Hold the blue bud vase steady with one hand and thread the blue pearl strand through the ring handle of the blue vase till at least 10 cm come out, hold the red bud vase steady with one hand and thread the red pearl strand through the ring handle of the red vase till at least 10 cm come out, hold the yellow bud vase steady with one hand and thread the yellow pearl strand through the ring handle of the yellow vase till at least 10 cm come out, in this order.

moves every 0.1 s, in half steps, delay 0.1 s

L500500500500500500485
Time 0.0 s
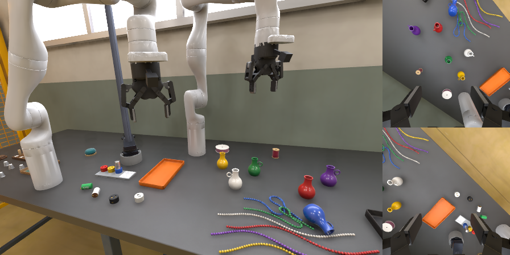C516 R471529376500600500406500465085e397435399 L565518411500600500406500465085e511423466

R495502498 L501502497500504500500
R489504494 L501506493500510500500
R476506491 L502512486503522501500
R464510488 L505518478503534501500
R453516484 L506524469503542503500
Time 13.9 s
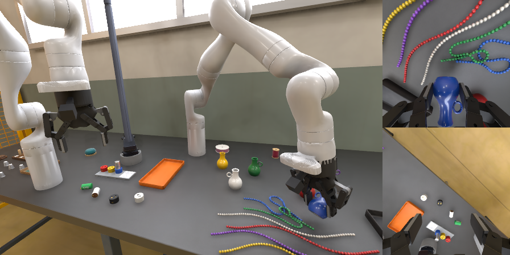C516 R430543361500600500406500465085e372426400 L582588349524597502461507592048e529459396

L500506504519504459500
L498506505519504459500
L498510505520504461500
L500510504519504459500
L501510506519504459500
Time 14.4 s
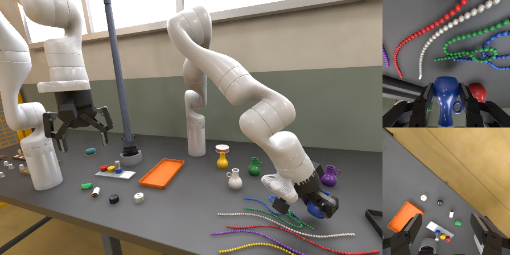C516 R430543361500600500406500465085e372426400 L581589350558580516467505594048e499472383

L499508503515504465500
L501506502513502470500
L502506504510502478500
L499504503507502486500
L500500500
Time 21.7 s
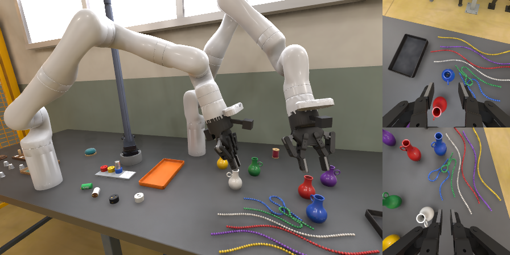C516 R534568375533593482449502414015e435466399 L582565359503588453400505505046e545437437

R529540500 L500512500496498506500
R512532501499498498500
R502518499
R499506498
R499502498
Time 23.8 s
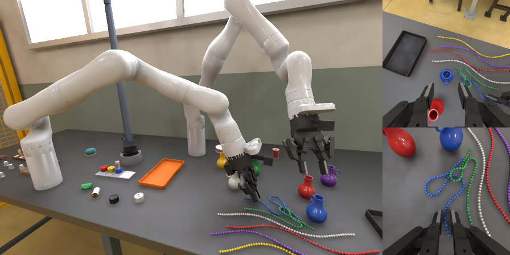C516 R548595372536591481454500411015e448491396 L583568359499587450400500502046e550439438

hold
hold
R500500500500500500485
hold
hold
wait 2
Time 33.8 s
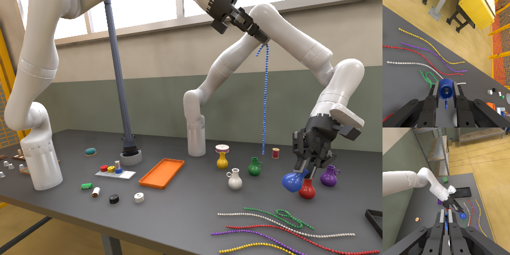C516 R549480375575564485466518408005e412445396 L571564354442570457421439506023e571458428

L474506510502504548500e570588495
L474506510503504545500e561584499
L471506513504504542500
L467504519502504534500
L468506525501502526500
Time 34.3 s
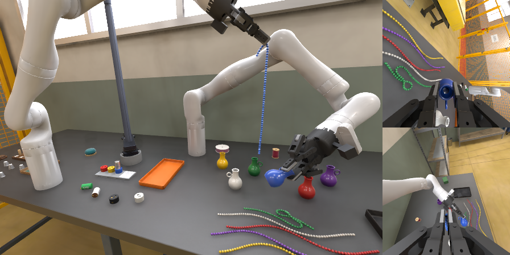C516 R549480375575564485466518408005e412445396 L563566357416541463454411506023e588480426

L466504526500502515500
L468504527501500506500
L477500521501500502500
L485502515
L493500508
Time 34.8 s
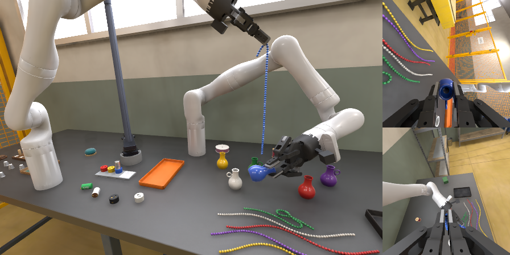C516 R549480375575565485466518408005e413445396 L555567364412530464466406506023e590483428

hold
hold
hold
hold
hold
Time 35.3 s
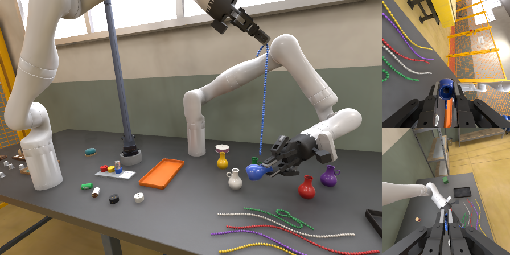C516 R549480375575565485466518408005e413445396 L554567365411530464466406506023e590482428

hold
hold
hold
hold
hold
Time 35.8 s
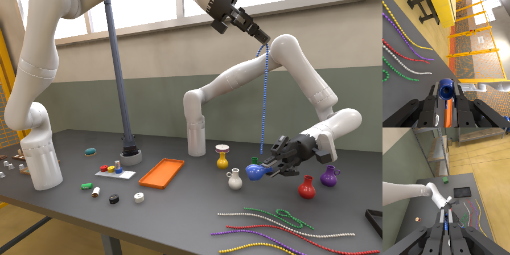C516 R549480375575565485466518408005e413445396 L554567365411530464466406506023e590482428

hold
hold
hold
hold
hold
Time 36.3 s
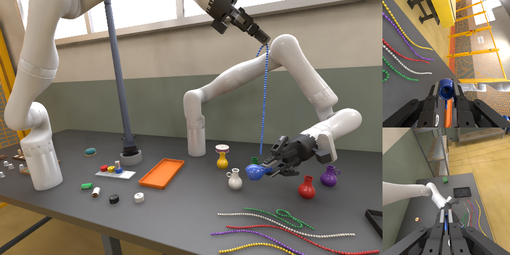C516 R549480375575565485466518408005e413445396 L554567365411530464466406506023e590482428

hold
hold
hold
hold
hold
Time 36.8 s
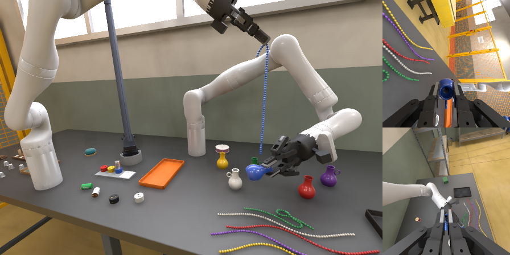C516 R549480375575565485466518408005e413445396 L554567365411530464466406506023e590482428

hold
hold
hold
hold
hold
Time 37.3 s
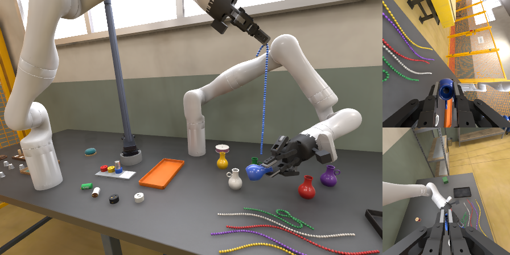C516 R549480375575565485466518408005e413445396 L554567365411530464466406506023e590482428

hold
hold
hold
hold
hold
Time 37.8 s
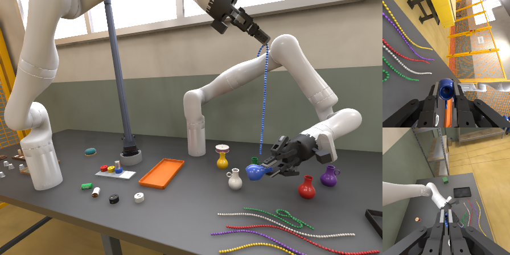C516 R549480375575565485466518408005e413445396 L554567365411530464466406506023e590482428

hold
hold
hold
hold
hold
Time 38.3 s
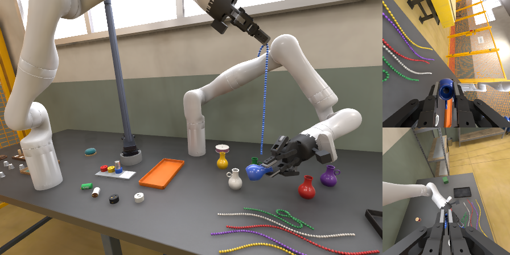C516 R549480375575565485466518408005e413445396 L554567365411530464466406506023e590482428

hold
hold
hold
hold
hold
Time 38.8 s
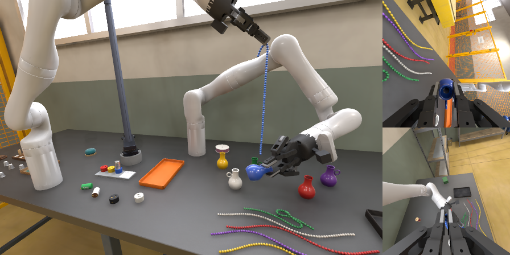C516 R549480375575565485466518408005e413445396 L554567365411530464466406506023e590482428

hold
hold
hold
hold
hold
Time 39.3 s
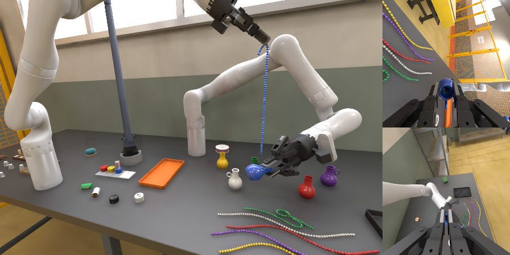C516 R549480375575564485466518408005e413445396 L554567365411530464466406506023e590482428

hold
hold
hold
hold
hold
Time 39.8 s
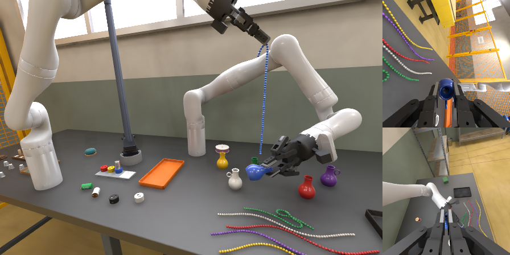C516 R549480375575565485466518408005e413445396 L554567365411530464466406506023e590482428

hold
hold
hold
hold
hold
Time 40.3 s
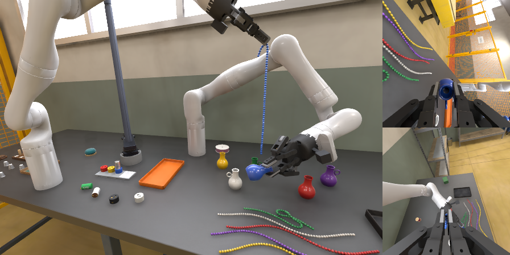C516 R549480375575565485466518408005e413445396 L554567365411530464466406506023e590482428

hold
hold
hold
hold
hold
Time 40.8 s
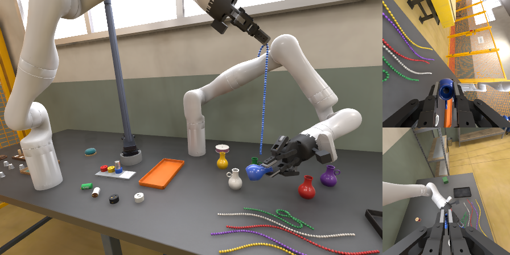C516 R549480375575565485466518408005e413445396 L554567365411530464466406506023e590482428

hold
hold
hold
hold
hold
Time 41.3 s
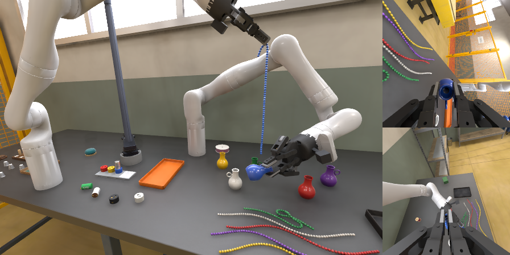C516 R549480375575564485466518408005e413445396 L554567365411530464466406506023e590482428

hold
hold
hold
hold
hold
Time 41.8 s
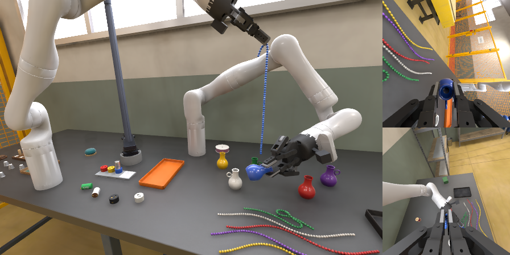C516 R549480375575565485466518408005e413445396 L554567365411530464466406506023e590482428

hold
hold
hold
hold
hold
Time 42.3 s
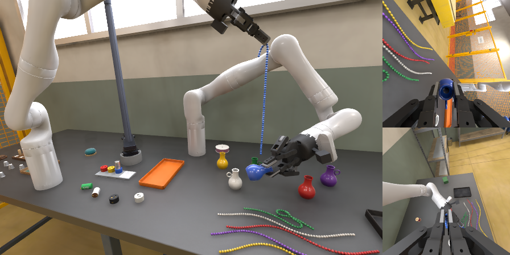C516 R549480375575565485466518408005e413445396 L554567365411530464466406506023e590482428

hold
hold
hold
hold
hold
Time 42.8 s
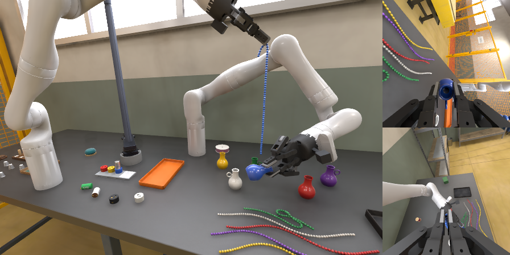C516 R549480375575564485466518408005e413445396 L554567365411530464466406506023e590482428

hold
hold
hold
hold
hold
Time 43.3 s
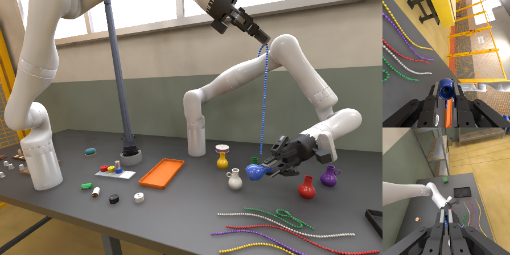C516 R549480375575564485466518408005e413445396 L554567365411530464466406506023e590482428

hold
hold
hold
hold
hold
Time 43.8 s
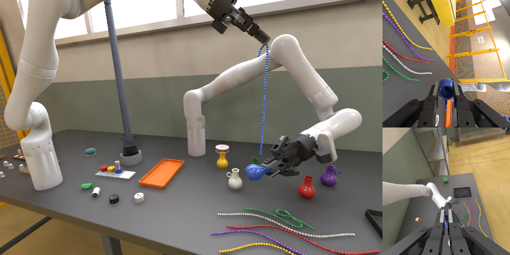C516 R549480375575565485466518408005e412445396 L554567365411530464466406506023e590482428

hold
hold
hold
hold
hold
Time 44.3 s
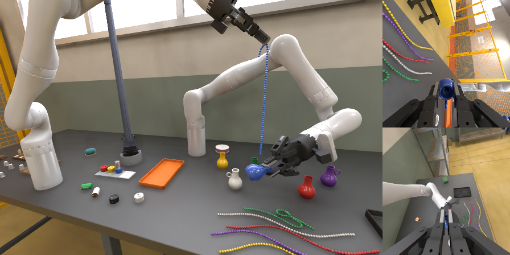C516 R549480375575565485466518408005e413445396 L554567365411530464466406506023e590482428

hold
hold
hold
hold
hold
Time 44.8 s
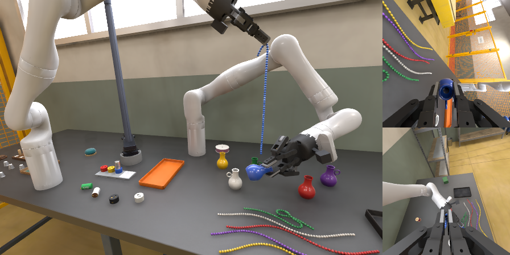C516 R549480375575565485466518408005e413445396 L554567365411530464466406506023e590482428

hold
hold
hold
hold
hold
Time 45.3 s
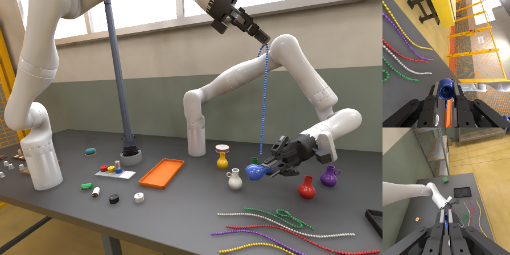C516 R549480375575565485466518408005e413445396 L554567365411530464466406506023e590482428

hold
hold
hold
hold
hold
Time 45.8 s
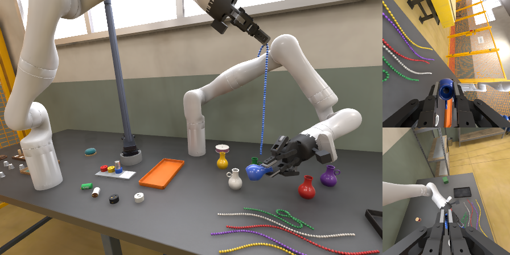C516 R549480375575565485466518408005e413445396 L554567365411530464466406506023e590482428

hold
hold
hold
hold
hold
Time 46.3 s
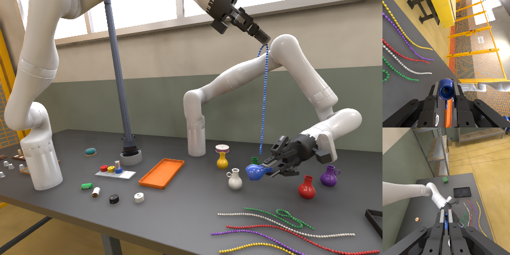C516 R549480375575565485466518408005e413445396 L554567365411530464466406506023e590482428

hold
hold
hold
hold
hold
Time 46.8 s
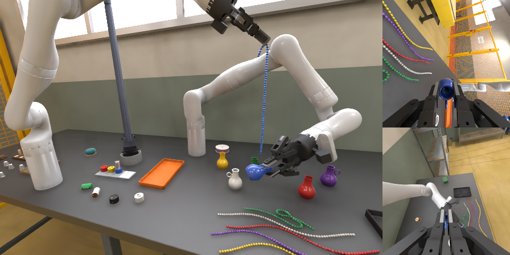C516 R549480375575565485466518408005e413445396 L554567365411530464466406506023e590482428

hold
hold
hold
hold
hold
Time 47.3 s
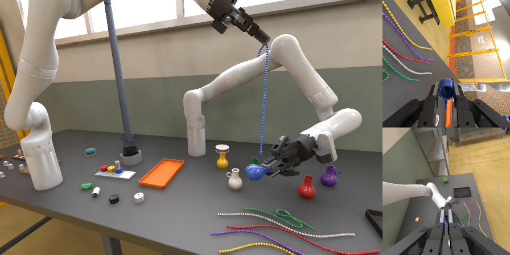C516 R549480375575565485466518408005e413445396 L554567365411530464466406506023e590482428

hold
hold
hold
hold
hold
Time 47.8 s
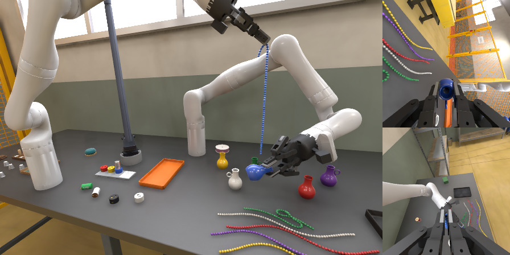C516 R549480375575565485466518408005e413445396 L554567365411530464466406506023e590482428

hold
hold
hold
hold
hold
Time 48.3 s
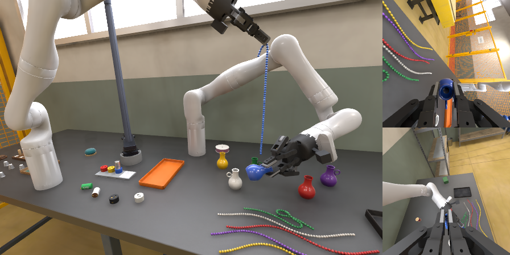C516 R549480375575565485466518408005e413445396 L554567365411530464466406506023e590482428

hold
hold
hold
hold
hold
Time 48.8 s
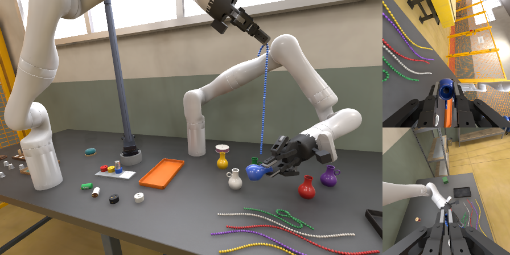C516 R549480375575565485466518408005e413445396 L554567365411530464466406506023e590482428

hold
hold
hold
hold
hold
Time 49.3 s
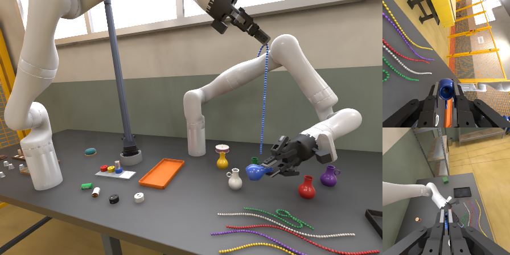C516 R549480375575564485466518408005e412445396 L554567365411530464466406506023e590482428

hold
hold
hold
hold
hold
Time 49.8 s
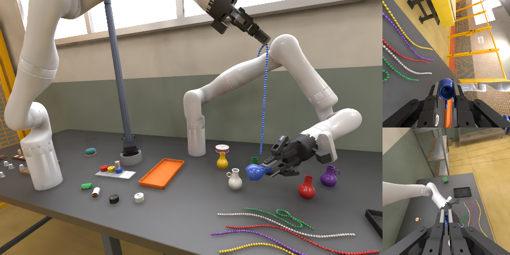C516 R549480375575565485466518408005e413445396 L554567365411530464466406506023e590482428

hold
hold
hold
hold
hold
